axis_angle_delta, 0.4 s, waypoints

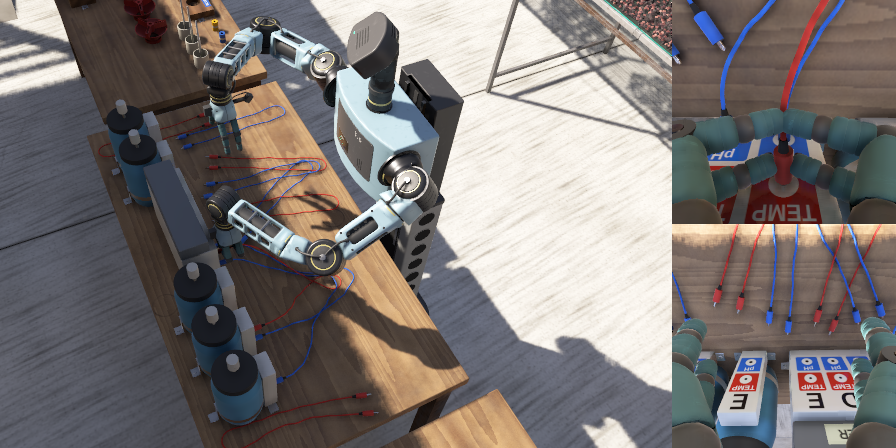R 381 -291 243, 0 0 -100, 0 100 0, 112, tips 19 -66 131, 19 66 131, -19 66 131, -19 -66 131. L 493 2 89, 1 0 -100, 0 100 0, 0, tips 19 4 107, 19 -6 107, -19 -12 107, -19 11 107. Base. Camera 749 1036 1626, -30 -52 -80, -90 44 5

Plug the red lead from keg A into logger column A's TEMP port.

right position: 0.0 0.0 0.0; thumb: 0.0 0.0 0.0; index: 0.0 0.0 0.0; middle: 0.0 0.0 0.0; ring: 0.0 0.0 0.0
left position: 1.7 0.0 0.1; rotation: -0.17 -0.93 0.34 0.1; thumb: 0.0 -1.2 -1.0; index: 0.0 1.8 -1.8; middle: 0.0 1.9 -1.7; ring: 0.0 -1.8 -1.7
base: 0.0 0.0 0.0
